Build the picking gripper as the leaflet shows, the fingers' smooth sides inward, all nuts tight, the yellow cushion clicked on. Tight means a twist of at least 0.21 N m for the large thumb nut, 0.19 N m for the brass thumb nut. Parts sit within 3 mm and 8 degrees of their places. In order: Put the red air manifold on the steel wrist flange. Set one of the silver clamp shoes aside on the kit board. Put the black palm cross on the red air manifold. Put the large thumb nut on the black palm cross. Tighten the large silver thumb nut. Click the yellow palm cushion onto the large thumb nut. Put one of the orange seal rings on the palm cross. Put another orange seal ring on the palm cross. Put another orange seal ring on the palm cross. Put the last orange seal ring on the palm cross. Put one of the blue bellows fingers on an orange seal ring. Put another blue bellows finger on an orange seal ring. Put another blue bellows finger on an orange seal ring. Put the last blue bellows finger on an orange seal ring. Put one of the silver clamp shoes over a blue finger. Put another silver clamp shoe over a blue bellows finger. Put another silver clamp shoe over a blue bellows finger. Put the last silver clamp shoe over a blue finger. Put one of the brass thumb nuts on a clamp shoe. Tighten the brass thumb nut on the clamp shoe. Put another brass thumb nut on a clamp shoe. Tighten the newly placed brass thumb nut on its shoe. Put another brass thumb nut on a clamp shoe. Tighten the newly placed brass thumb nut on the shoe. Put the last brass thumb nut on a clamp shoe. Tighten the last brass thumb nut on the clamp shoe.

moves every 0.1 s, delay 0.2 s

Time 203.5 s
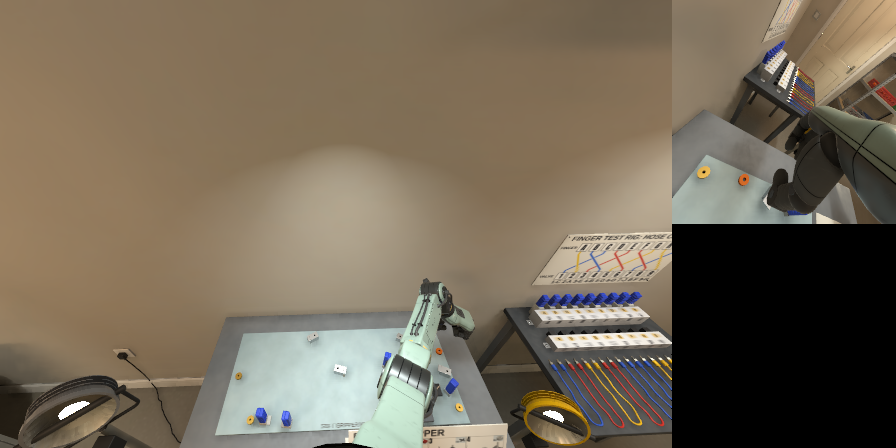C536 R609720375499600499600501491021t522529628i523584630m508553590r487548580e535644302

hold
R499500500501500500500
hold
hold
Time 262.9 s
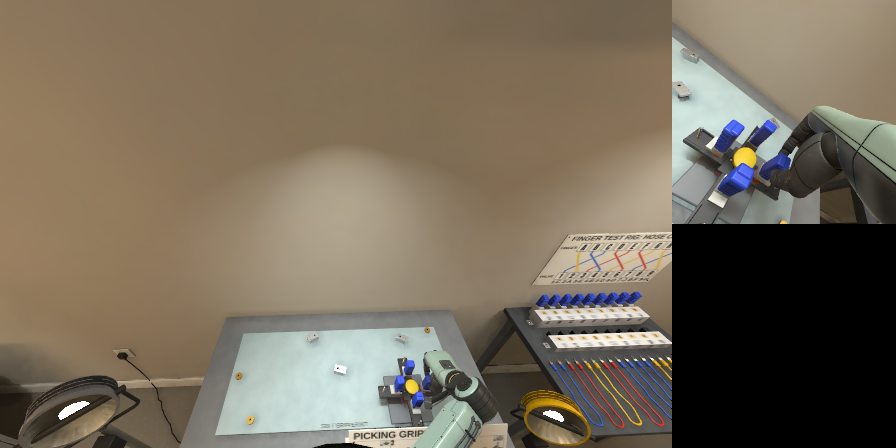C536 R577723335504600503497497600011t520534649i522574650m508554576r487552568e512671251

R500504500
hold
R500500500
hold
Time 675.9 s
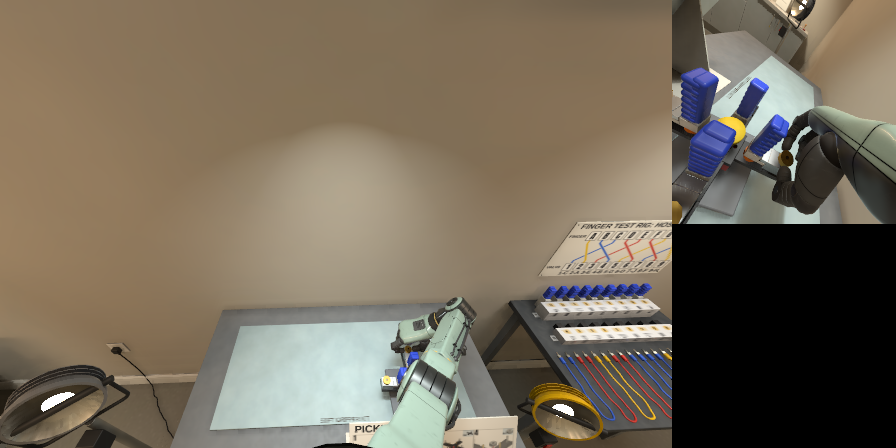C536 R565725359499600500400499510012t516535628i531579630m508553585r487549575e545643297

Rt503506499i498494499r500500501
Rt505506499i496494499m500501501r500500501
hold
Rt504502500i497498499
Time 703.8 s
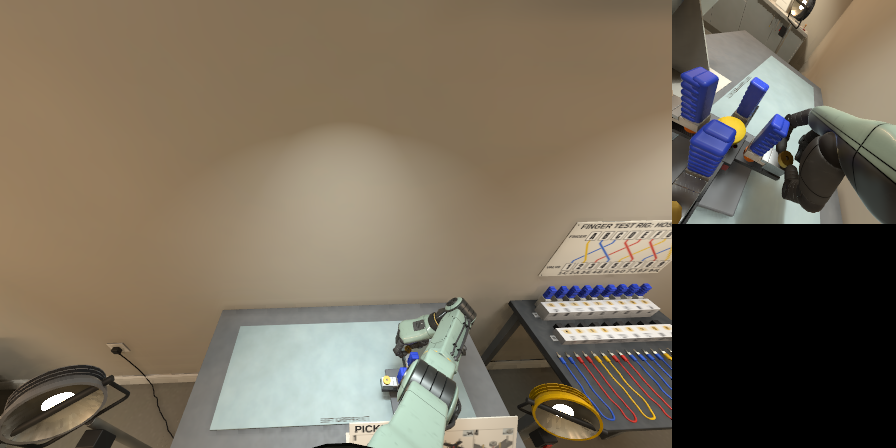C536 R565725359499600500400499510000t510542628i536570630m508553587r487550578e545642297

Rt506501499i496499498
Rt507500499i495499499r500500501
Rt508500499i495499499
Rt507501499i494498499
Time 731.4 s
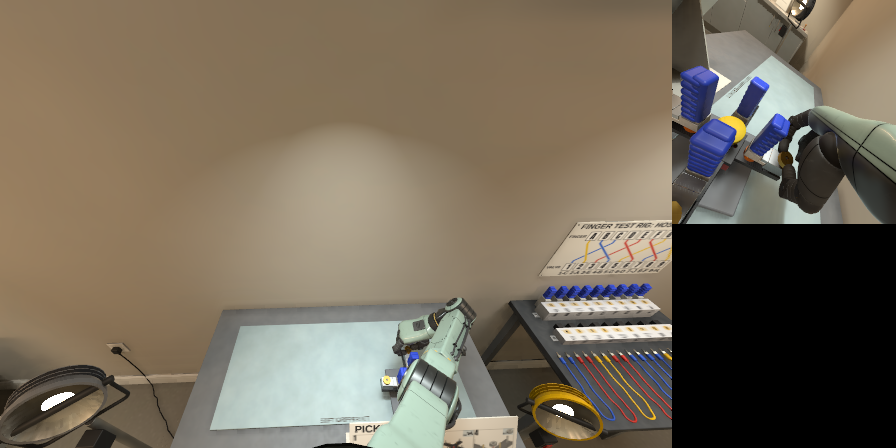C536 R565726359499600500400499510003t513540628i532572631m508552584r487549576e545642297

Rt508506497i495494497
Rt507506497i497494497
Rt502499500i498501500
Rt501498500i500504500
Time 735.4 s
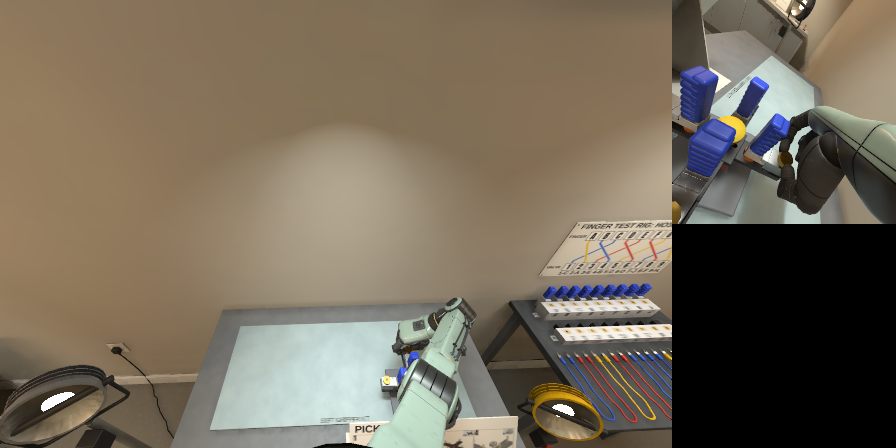C536 R565726359499600500400499510004t515539628i530573631m508552585r487549576e545642297

hold
Rt502498500i498501500
Rt502497500i500504500
Rt501497500i501504500
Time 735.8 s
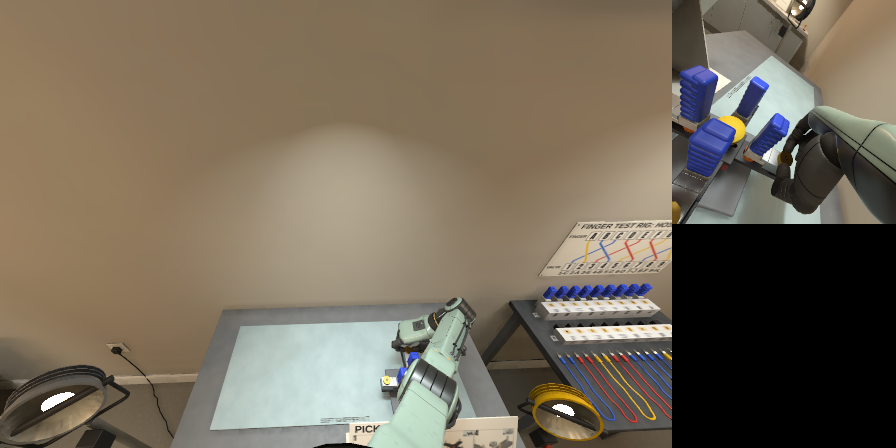C536 R565726359499600500400499510007t522538628i524575631m508552585r487549576e545642297

Rt496499500i504502500
Rt490501500i509499500
Rt487503500i512496500
Rt488504500i510495500
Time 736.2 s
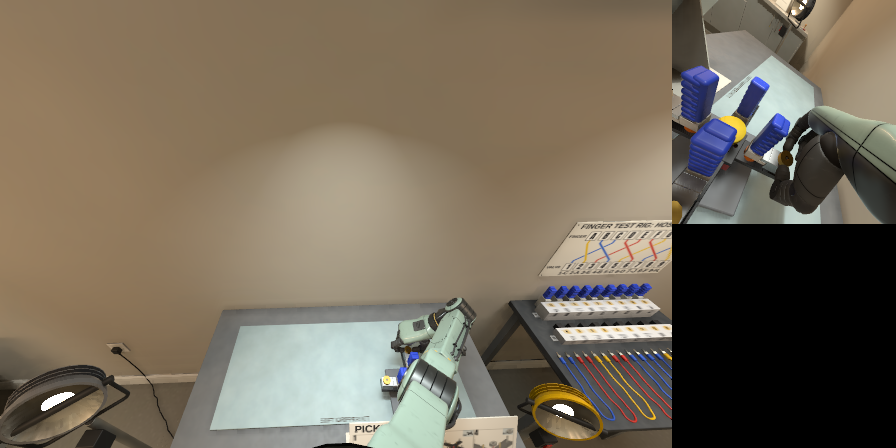C536 R565726359499600500400499510012t520535628i527579631m508552585r487549576e545642297

Rt495505499i504494499
Rt502507499i498492498
Rt506509498i495491497
Rt507506499i495493498
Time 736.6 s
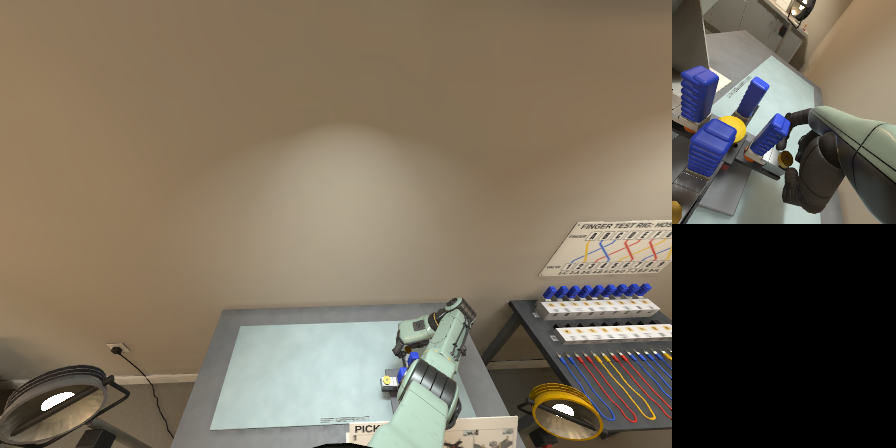C536 R565726359499600500400499510003t508540627i538573630m508552585r487549576e545642297

Ri496495498
Rt506504499i496496498
Rt507504498i495496497
Rt508504497i495496497
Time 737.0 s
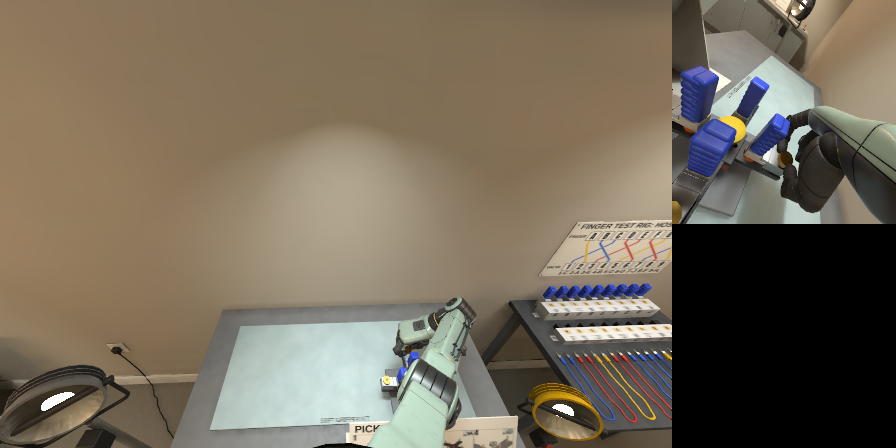C536 R565725359499600500400499510000t511542628i535571630m508552585r487549576e545642297

Rt509504497i495496497
Rt509505497i495495497
Rt508505497i495494497
Rt507506497i496494497
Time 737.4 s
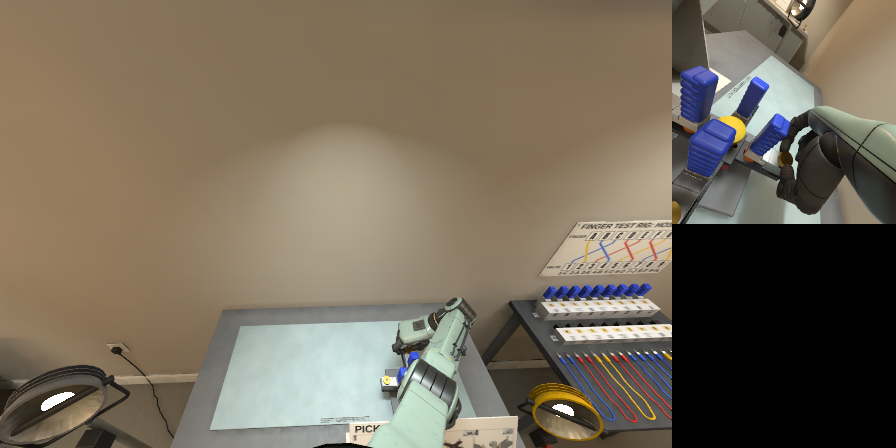C536 R565726359499600500400499510005t516539628i529574631m508552585r487549576e545642297

Rt503499500i497500500
Rt502498500i499503500
Rt501497500i500504500
Rt498498499i503503499
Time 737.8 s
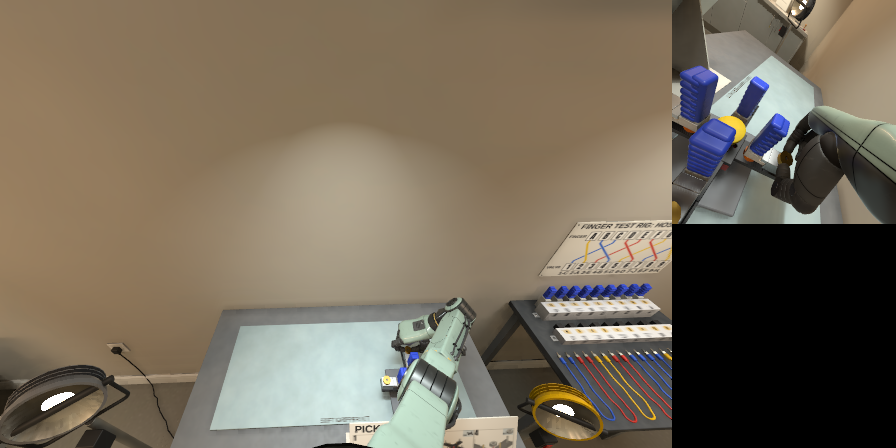C536 R565725359499600500400499510008t522537628i523576631m508552585r487549576e545642297

Rt493500500i508500500
Rt488502500i512497500
Rt487504500i511495500
Rt492505500i506494500
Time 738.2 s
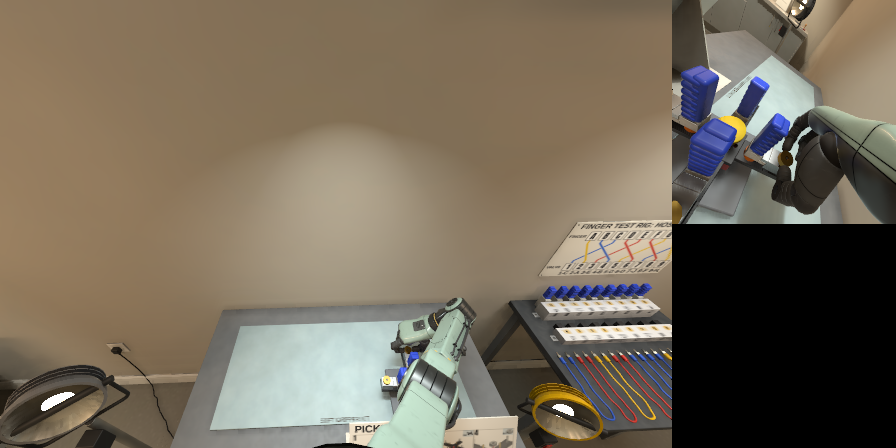C536 R565726359499600500400499510011t517535628i529579631m508552585r487549576e545642297

Rt500506499i500493499
Rt505508499i496492498
Rt506508498i495492497
Rt506505499i496495498
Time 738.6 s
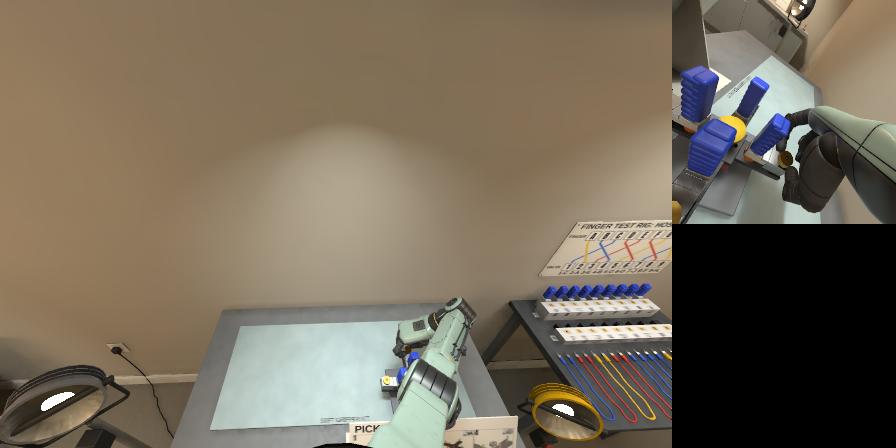C536 R565726359499600500400499510001t509541627i537571630m508552585r487549576e545642297

Ri496495498
Rt507504498i496496497
Rt508503498i495496497
Rt509504497i494496497
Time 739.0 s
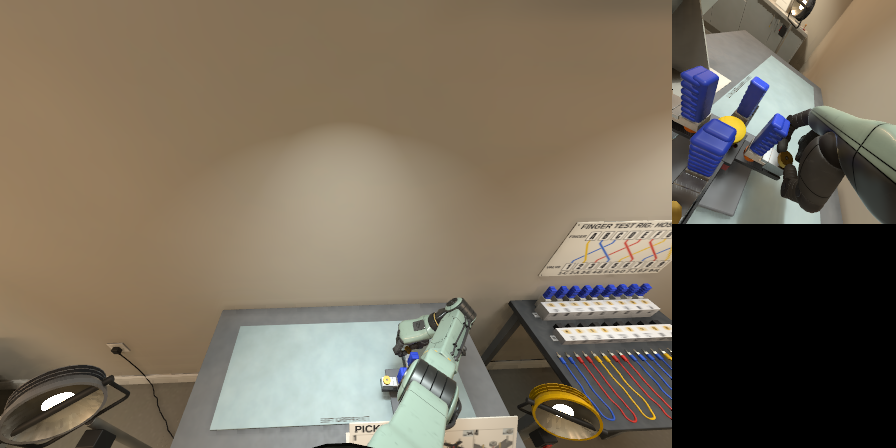C536 R565725359499600500400499510000t511542628i534571631m508552585r487549576e545642297

Rt509504497i494495497
Rt509505497i495495497
Rt508506497i497494497
hold
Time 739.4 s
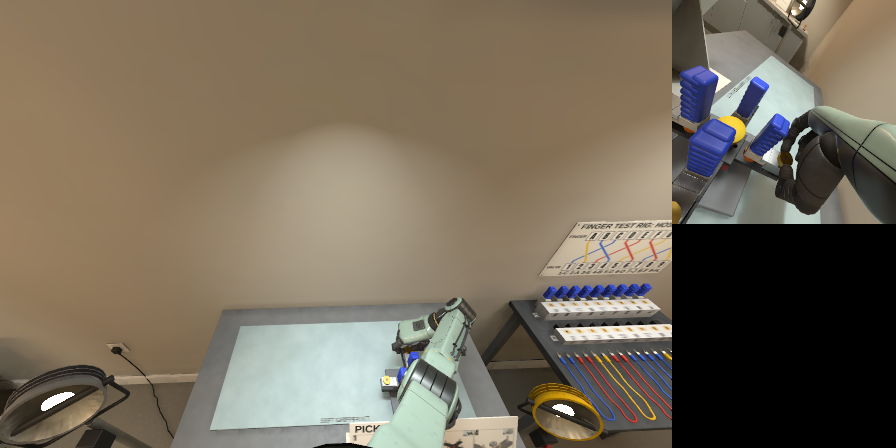C536 R565726359499600500400499510006t518538628i527574631m508552585r487549576e545642297

Rt502499500i499502500
Rt501497500i499504500
Rt500497500i501504500
Rt495499499i505502499
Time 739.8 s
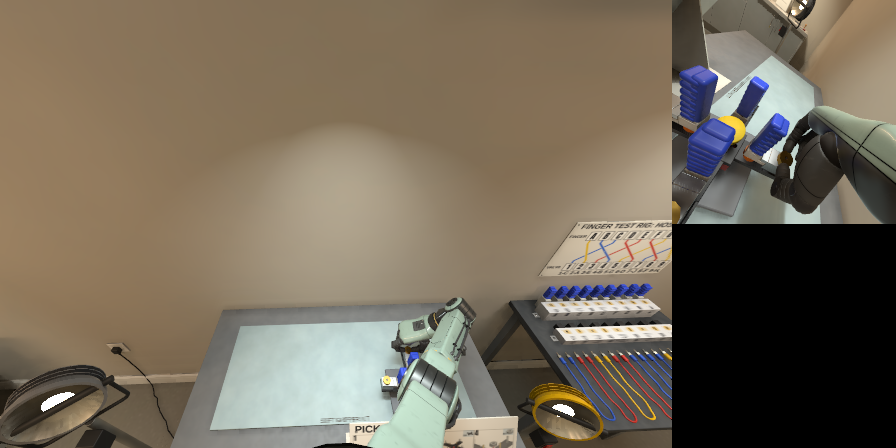C536 R565726359499600500400499510008t522537628i524577631m508552585r487549576e545642297

Rt489501500i510498500
Rt487503500i512495500
Rt490504500i508494500
Rt497506500i503494499
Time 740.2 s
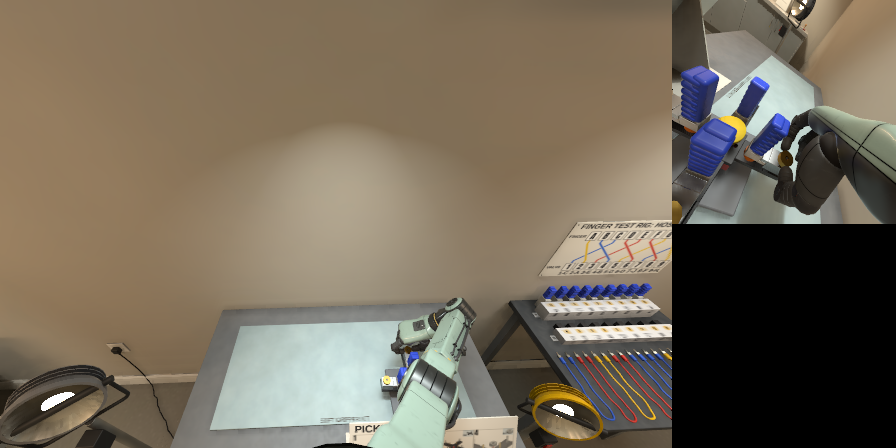C536 R565726359499600500400499510010t514536628i532578631m508552585r487549576e545642297

Rt503508499i497493498
Rt506509498i495492497
Rt506506499
Rt506504498i496495498
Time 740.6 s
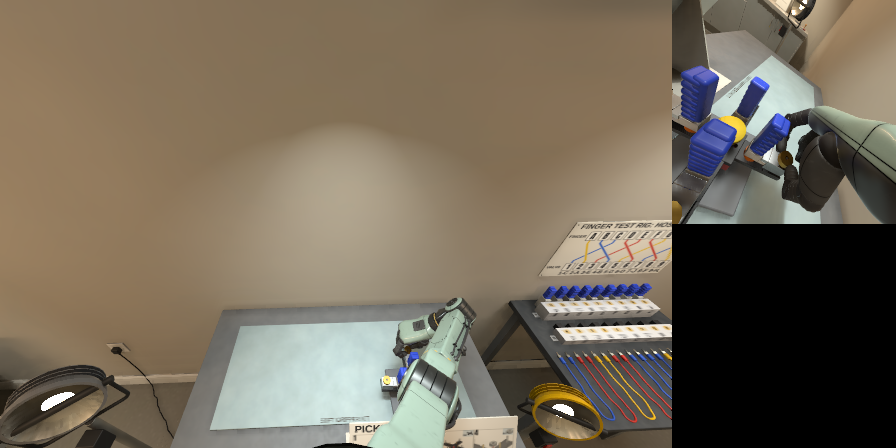C536 R565726359499600500400499510000t510542628i536570630m508552585r487549576e545642297

Rt507504498i496495498
Rt507503498i495496498
Rt508504497i494496497
Rt509504497i494496497
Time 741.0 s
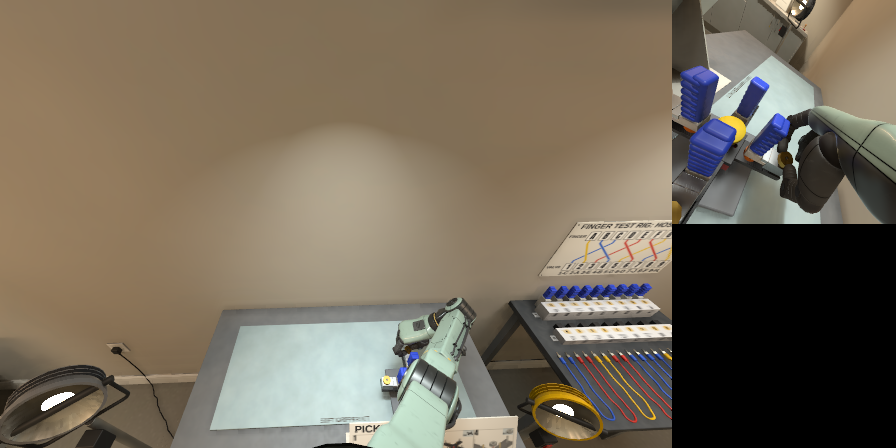C536 R565725359499600500400499510001t512541628i534571630m508552585r487549576e545642297

Rt509505497i495495497
Rt508506497i496494497
hold
Rt503499500i498501500
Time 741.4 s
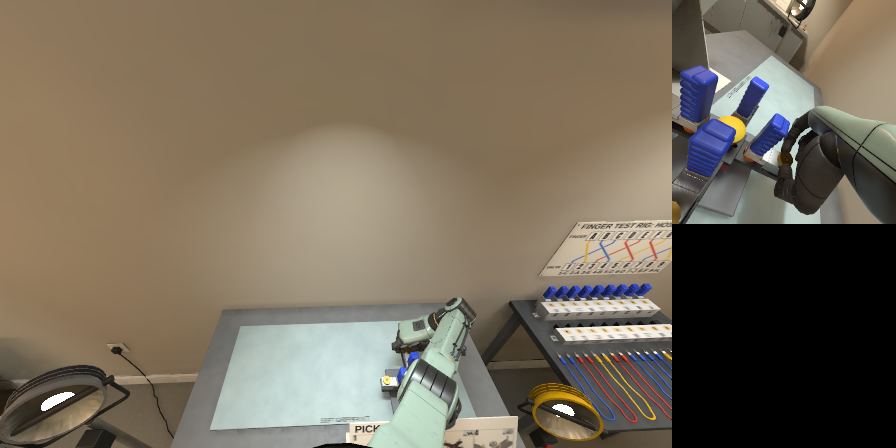C536 R565726359499600500400499510006t519538628i527575631m508552585r487549576e545642297

Rt502498500i500504500
Rt501497500i500504500
Rt497498499i503502499
Rt491500500i508500500
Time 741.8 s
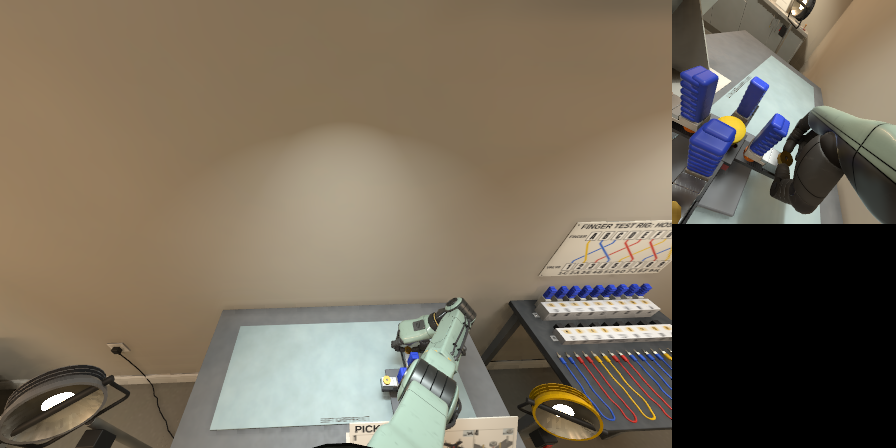C536 R565726359499600500400499510010t523536628i524578631m508552585r487549576e545642297

Rt487502500i512496500
Rt488504500i511495500
Rt494505500i505494500
Rt501507499i499493499
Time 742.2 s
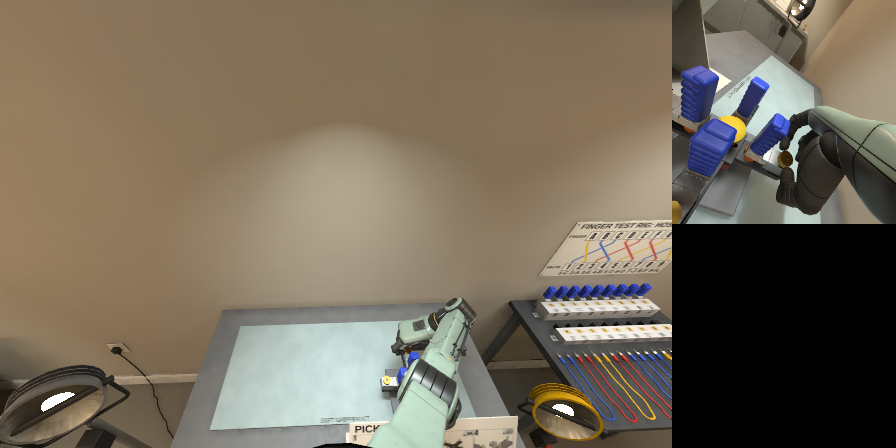C536 R565726359499600500400499510009t511536628i535577631m508552585r487549576e545642297

Rt506509498i495491497
Rt507507498i495493497
Rt506505499i496495498
Ri496496498
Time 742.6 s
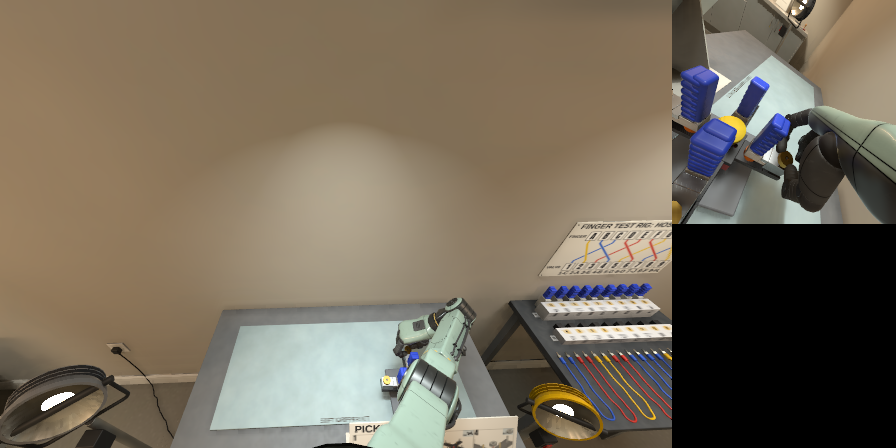C536 R565726359499600500400499510000t510542628i536570630m508552585r487549576e545642297

Rt507504498i496496497
Rt508503497i495496497
Rt509504497i494496497
Rt509504497i494495497
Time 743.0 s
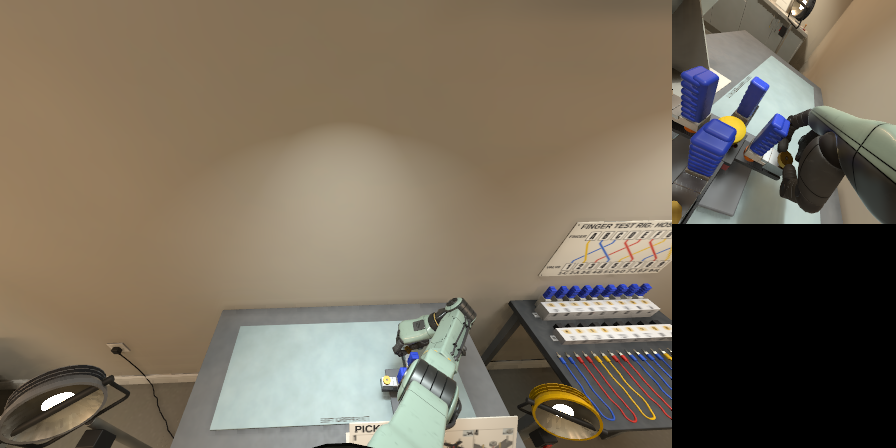C536 R565725359499600500400499510002t513541628i533572631m508552585r487549576e545642297

Rt508505497i495495497
Rt507506497i496494497
Rt503499500i497500500
Rt502498500i499502500
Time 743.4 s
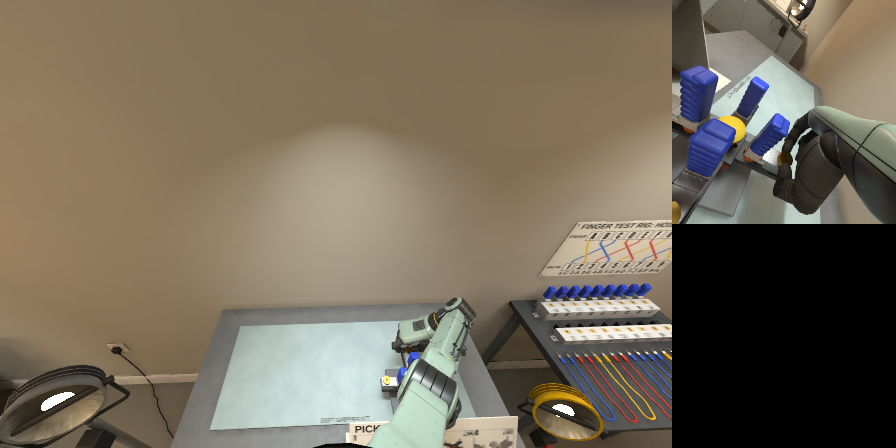C536 R565726359499600500400499510006t520538628i526575631m508552585r487549576e545642297

Rt501497500i500504500
Rt499498499i502503499
Rt494499500i507501500
Rt488501500i511498500
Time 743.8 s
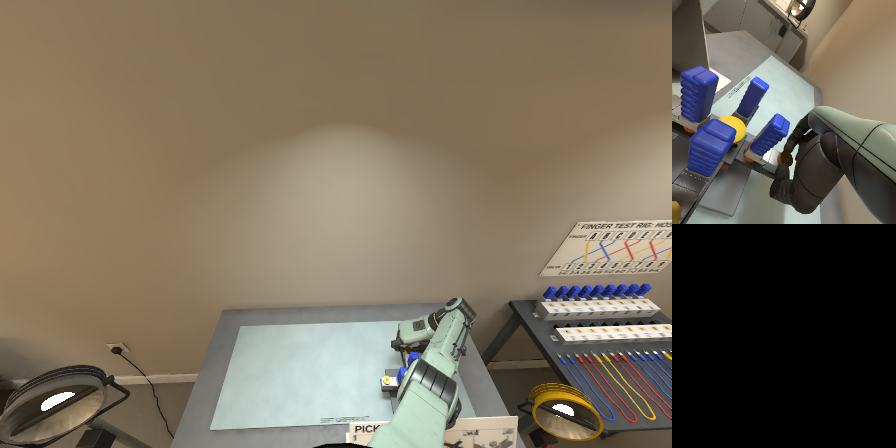C536 R565726359499600500400499510011t522535628i524578631m508552585r487549576e545642297

Rt487504500i512495500
Rt491505500i507494500
Rt498506499i501493499
Rt504508499i496492498
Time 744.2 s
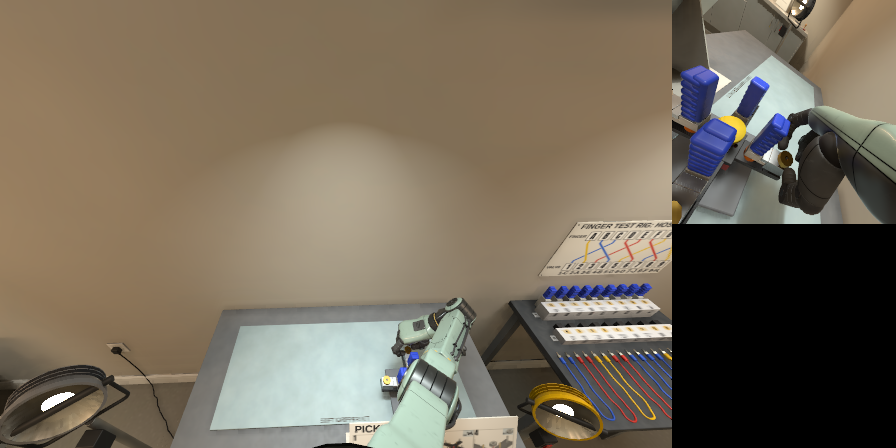C536 R565726359499600500400499510008t509537628i537576631m508552585r487549576e545642297

Rt506509498i495492497
Rt506505499
Rt506504499i496495498
Rt507504498
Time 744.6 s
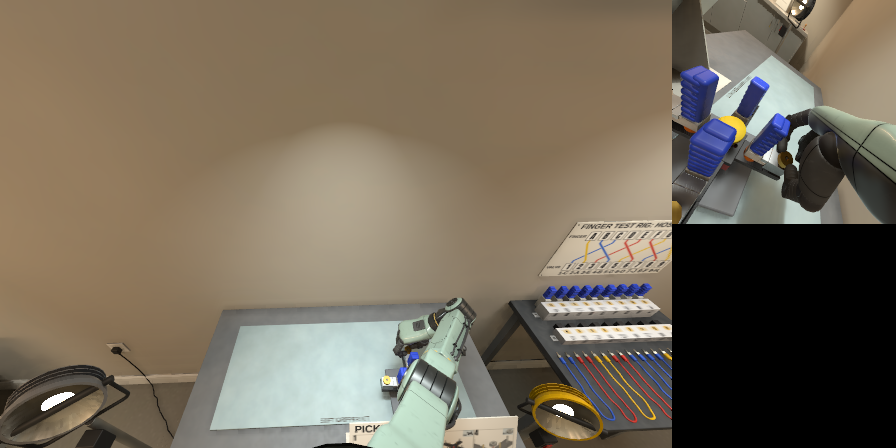C536 R565726359499600500400499510000t510543628i535570630m508552585r487549576e545642297

Rt508503498i495496497
Rt509504498i495496497
Rt509504497i494496497
Rt509505497i495495497
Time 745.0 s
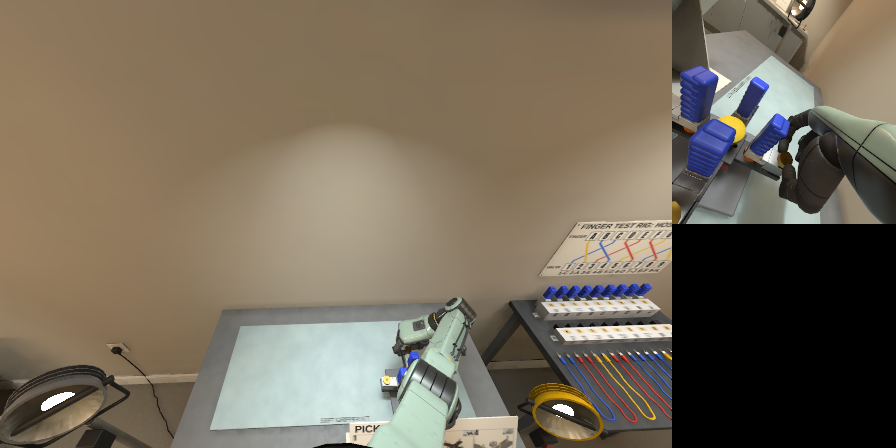C536 R565725359499600500400499510003t513540628i532572631m508552585r487549576e545642297

Rt508506497i496494497
Ri497494497
Rt503499500i498501500
Rt502497500i499504500
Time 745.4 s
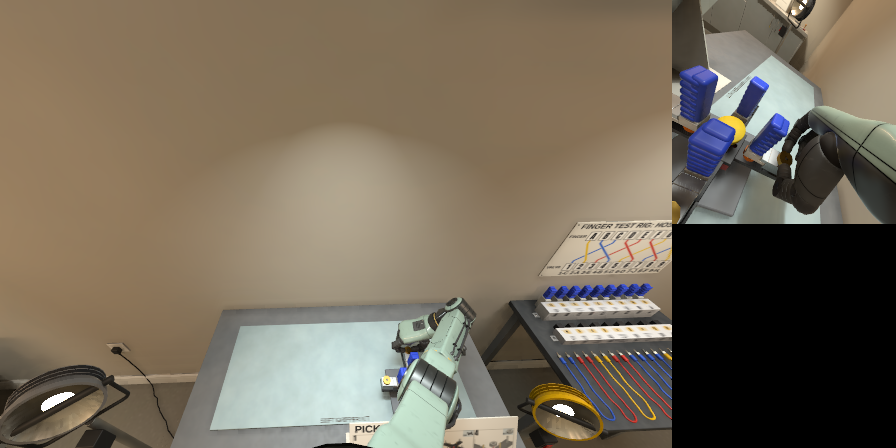C536 R565726359499600500400499510006t521538628i525575631m508552585r487549576e545642297

Rt501497499i501504499
Rt496499499i505502499
Rt490501500i509499500
Rt487503500i512496500
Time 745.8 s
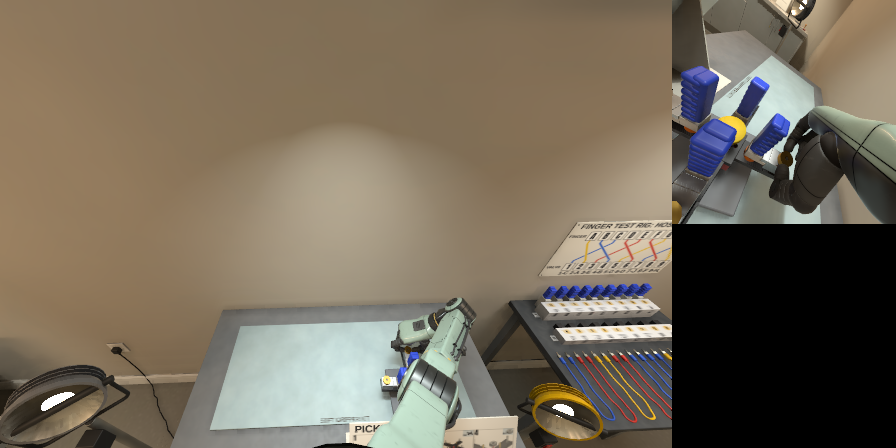C536 R565726359499600500400499510012t523535628i524579630m508552585r487549576e545642297

Rt489504500i510495500
Rt495505500i504494500
Rt502507499i498493499
Rt506509498i495491497
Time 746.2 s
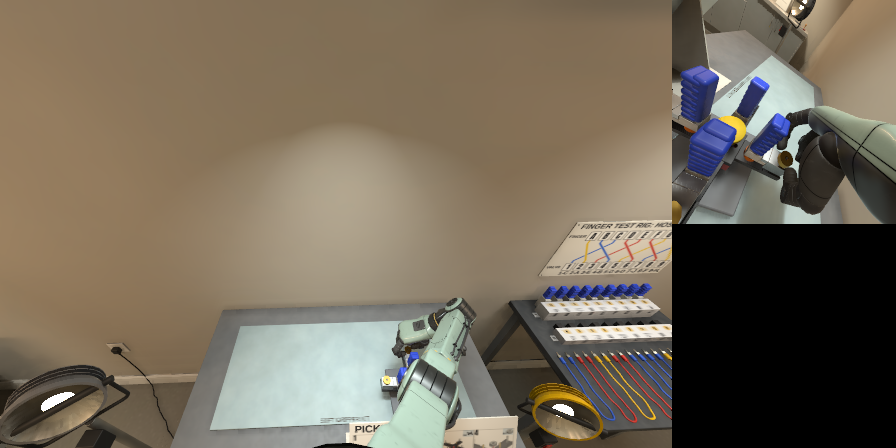C536 R565726359499600500400499510006t508538628i538575630m508552585r487549576e545642297

Rt506506499i495493498
Rt506505499i496495498
Rt506504499i495496498
Rt507504498i495496497
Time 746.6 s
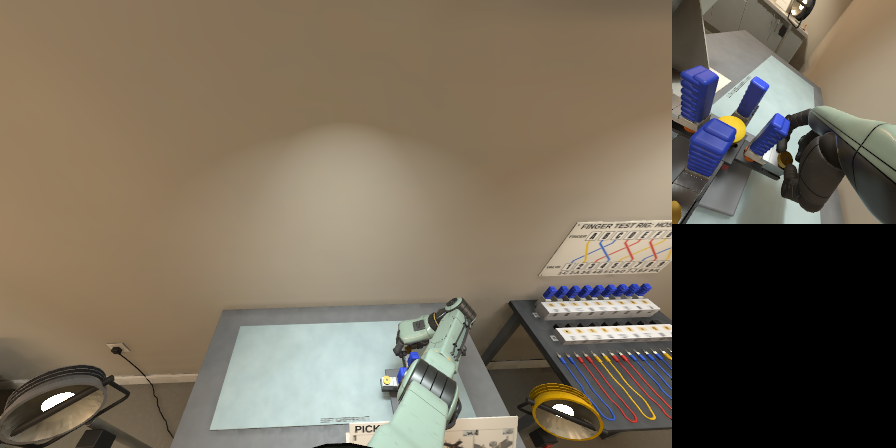C536 R565726359499600500400499510000t511542628i535570630m508552585r487549576e545642297

Rt508504497i495496497
Rt509504497i495496497
Rt509505497i495495497
Rt509505497i495495497
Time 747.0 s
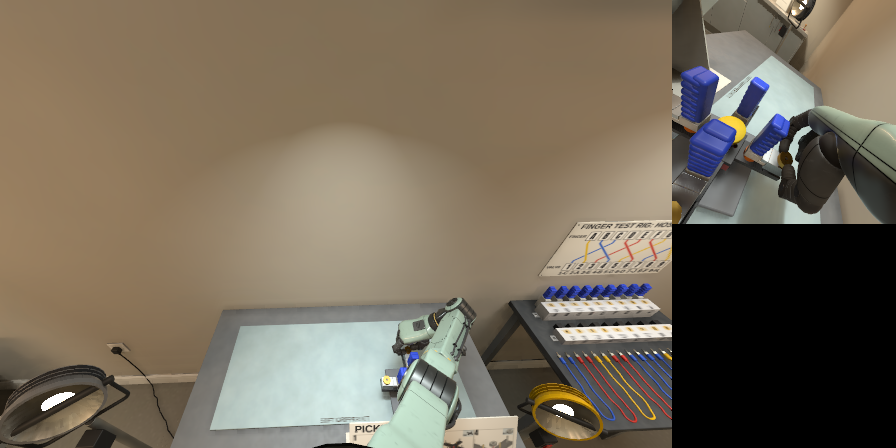C536 R565725359499600500400499510003t514540628i531573631m508552585r487549576e545642297

Rt508506497
Rt504499500i497501500
Rt502498500i499503500
Rt502497500i500505500
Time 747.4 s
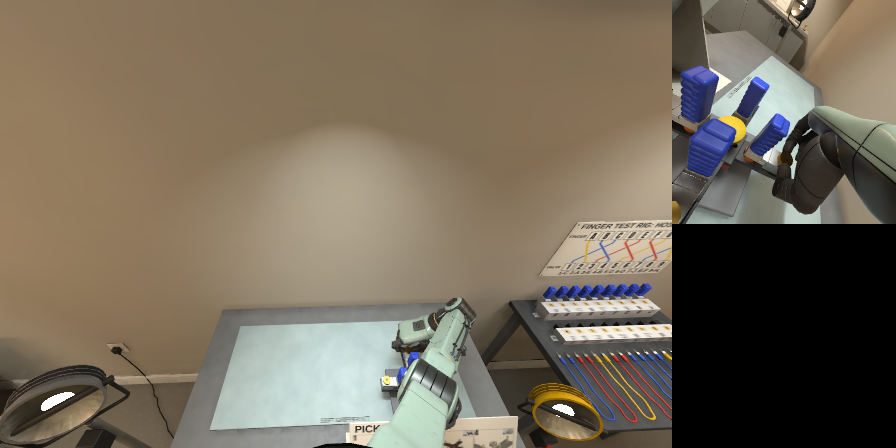C536 R565726359499600500400499509006t521538628i524575631m508552585r487549576e545642297

Rt499498499i503503499
Rt493499500i508500500
Rt487502500i511497500
Rt487504500i511495500
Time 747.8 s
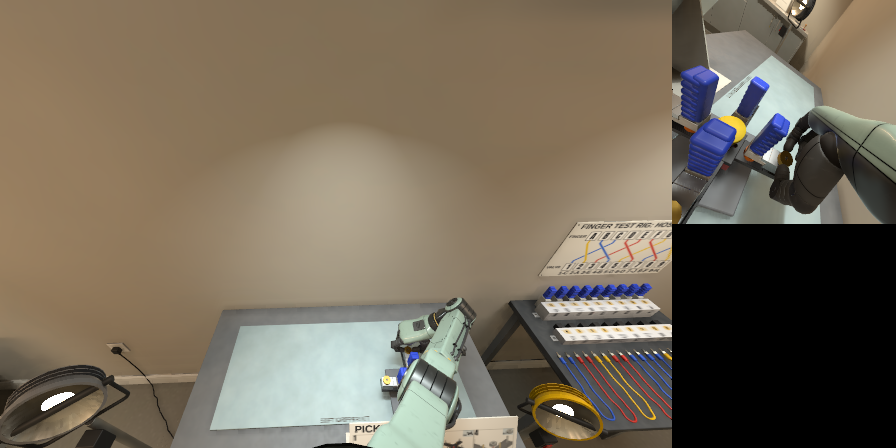C536 R565726359499600500400499510012t521535628i526579630m508552585r487549576e545642297

Rt492505500i506494500
Rt500506499i500493499
Rt505508499i496492498
Rt506509498i495492497
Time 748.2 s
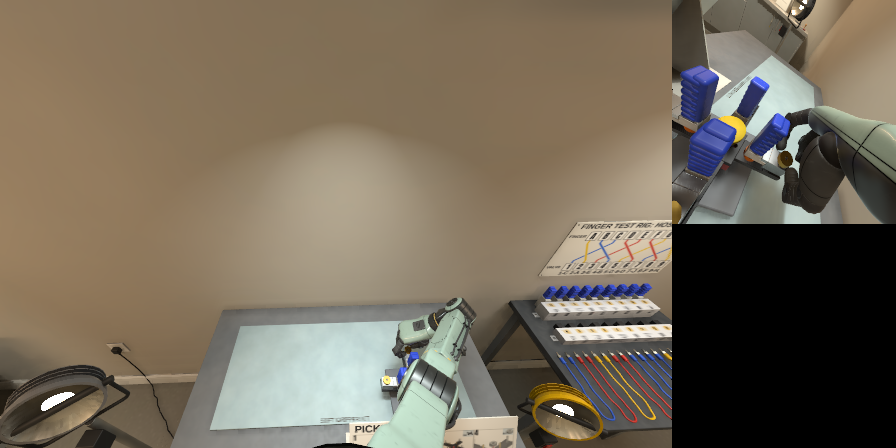C536 R565726359499600500400499510004t507539628i538573631m508552585r487549576e545642297

Rt506505499i496495498
Rt506504499
Rt507503498i495496497
Rt509503498i495496497
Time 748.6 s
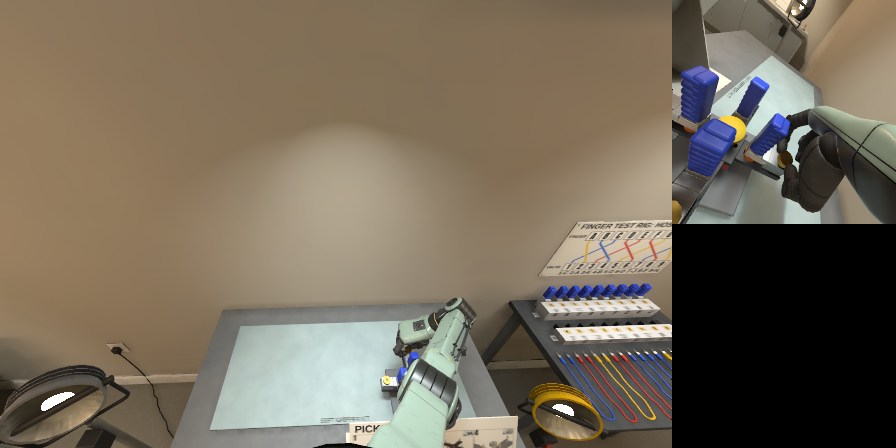C536 R565725359499600500400499510000t510543628i535570630m508552585r487549576e545642297

Rt510504497i495496497
Rt510504497i495496497
Rt510505497i495495497
Rt509506497i495495497
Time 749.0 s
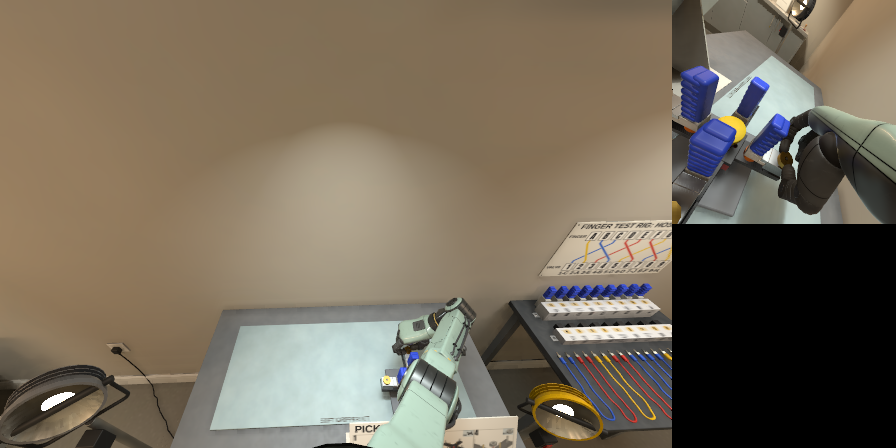C536 R565726359499600500400499509004t514540628i530573631m508552585r487549576e545642297

Rt508506497
Rt505498500i498502500
Rt505496500i500505500
Rt503497500i501504500
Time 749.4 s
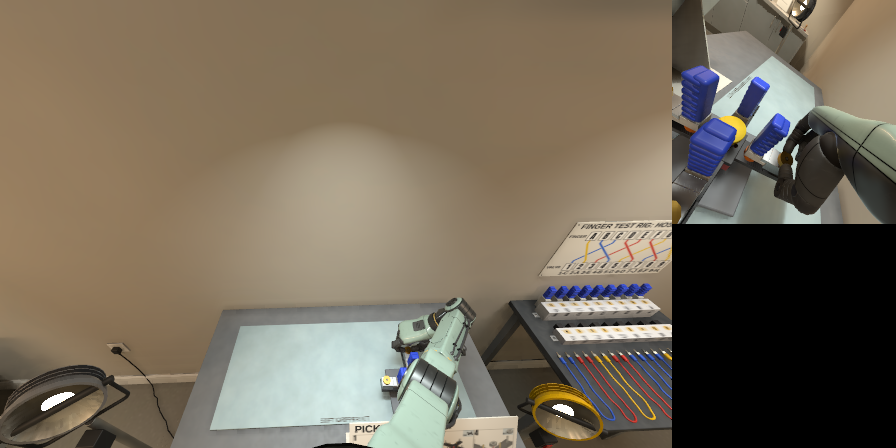C536 R565726359499600500400499509006t518538628i524575630m508552585r487549576e545642298

Rt496499500i505501500
Rt490501500i510498500
Rt487503500i512495500
Rt490504500i509494500
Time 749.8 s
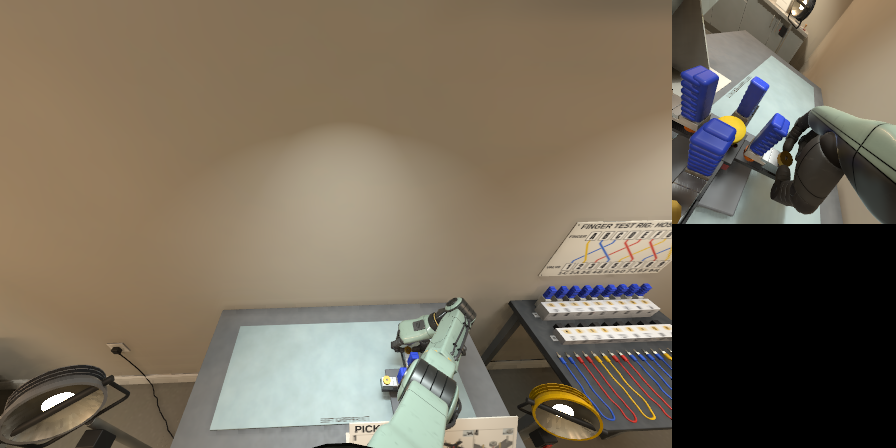C536 R565726359499600500400499510011t519535628i527579631m508552585r487549576e545642297

Rt497506500i503494499
Rt503508499i497493498
Rt506509498i494492497
Rt506506499
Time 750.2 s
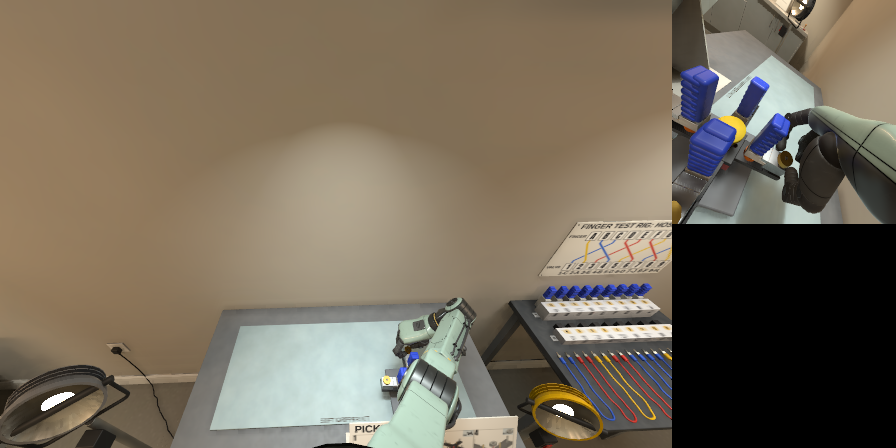C536 R565726359499600500400499510003t508540628i538572630m508552585r487549576e545642297

hold
Rt506505498
Ri497494497
Rt506505497i496495497
hold
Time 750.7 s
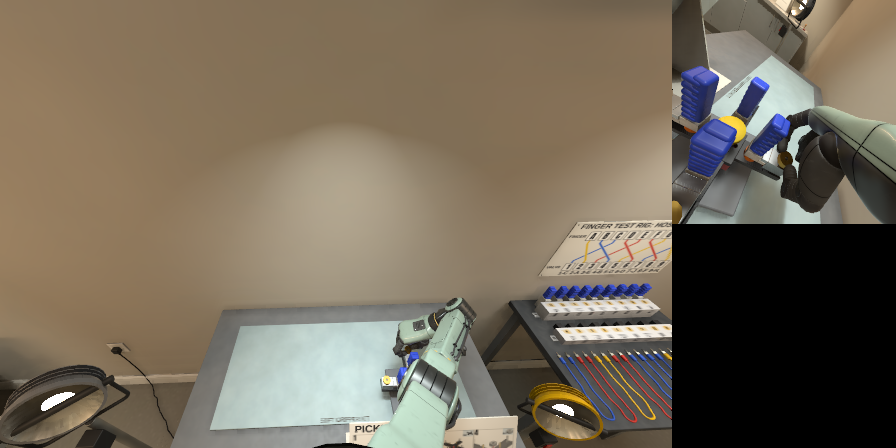C536 R565725359499600500400499510001t511542629i535571631m508552585r487549576e545642297

Rt507505498i496495497
Rt507505498
Ri497495497
Rt501498500i500501500
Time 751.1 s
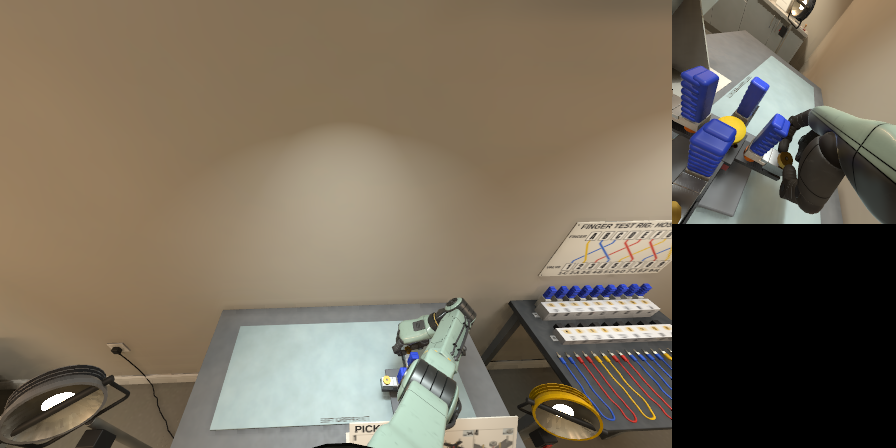C536 R565726359499600500400499510002t512541628i532572631m508552585r487549576e545642297

Rt500497500i502504500
Rt499497500
Rt498498500i503502500
Rt496499500i503500500
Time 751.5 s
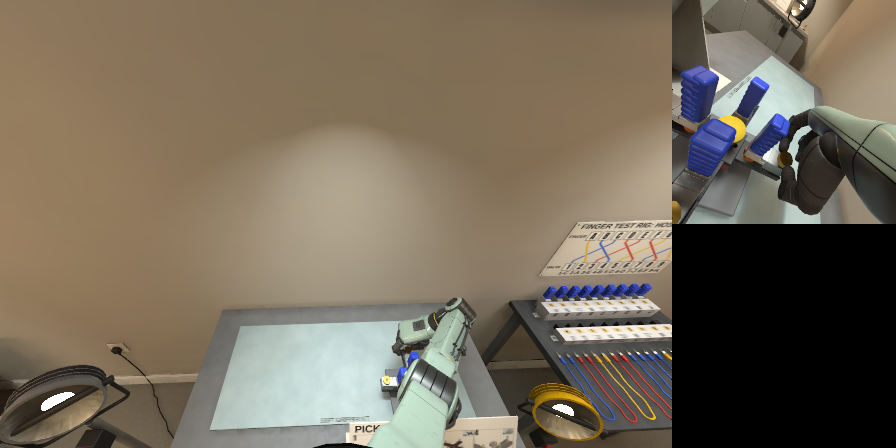C536 R565726359499600500400499510006t513538628i533575631m508552585r487549576e545642297

Rt495501500i504498500
Rt496502500i504497500
Rt499504499i501496499
Rt503506499i497494499
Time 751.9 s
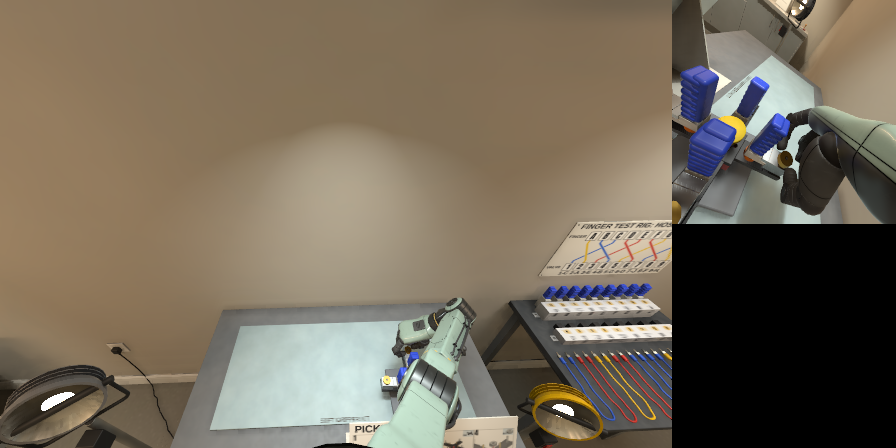C536 R565726359499600500400499510007t508537628i537575631m508552585r487549576e545642297

Rt506509498i495492497
Rt507507499i495493498
hold
hold
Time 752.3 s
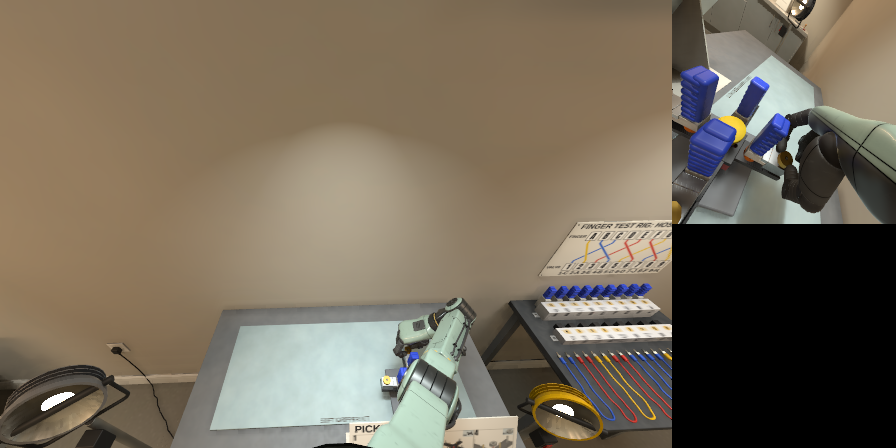C536 R565726359499600500400499510000t510542628i536570630m508552585r487549576e545642297

Rt505505498i497494497
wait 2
Ri496495497
hold
Rt505505498
Rt504507497i497493497
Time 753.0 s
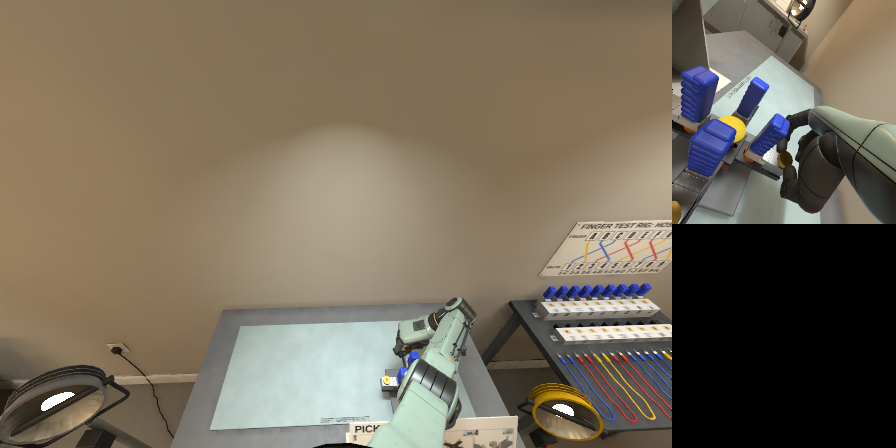C536 R565725359499600500400499510001t511541628i535571631m508552585r487549576e545642297

Rt502504498i499496498
Rt499499499i502501499
Rt498496500i504503500
Rt500496500i501504500
Rt505496500i496505500
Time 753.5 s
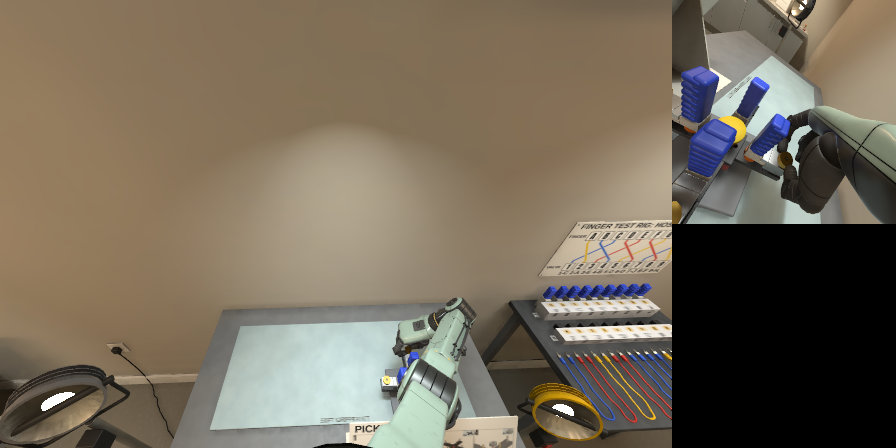C536 R565725359499600500400499510002t510541628i535572631m508552585r487549576e545642297

Rt510497500i490505500
Rt512497500i489504500
Rt499500500i501500500
Rt501498501i498501500m500500503r500500502
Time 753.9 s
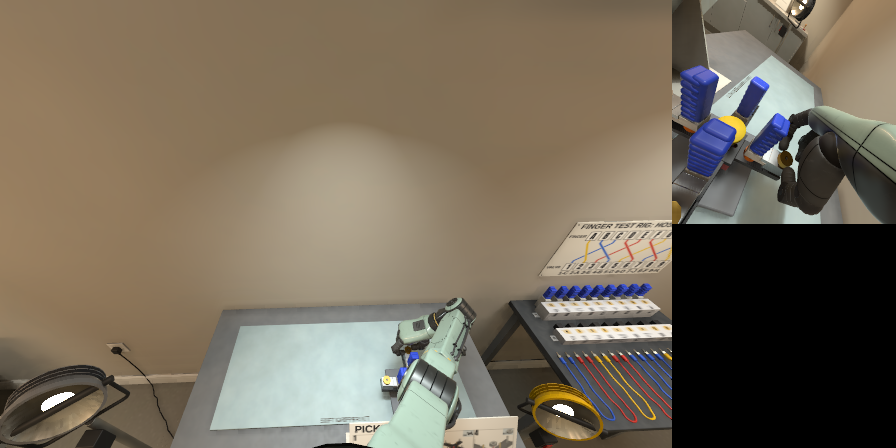C536 R565726359499600500400499510010t515536628i532578631m508552585r487549576e545642297

Rt503497501i496501500m500500505r500500504
Rt505499501i494500500
Rt503504500i498496500
Ri500495500
